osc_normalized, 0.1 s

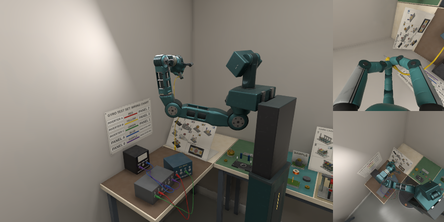R 459 34 671, 35 -68 -64, 24 73 -64, 0, tips 0 1 142, 10 6 150, -10 6 149. Base. Camera -456 961 867, 72 -62 -31, -67 -75 -4

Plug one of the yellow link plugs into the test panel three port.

[0.003, -0.013, -0.045, 0.000, 0.000, 0.000, 0.68, 0.000, 0.000, 0.000, 0.000, 0.000, 0.000, 0.000, 0.000, 0.000, 0.000, 0.000, 0.000]
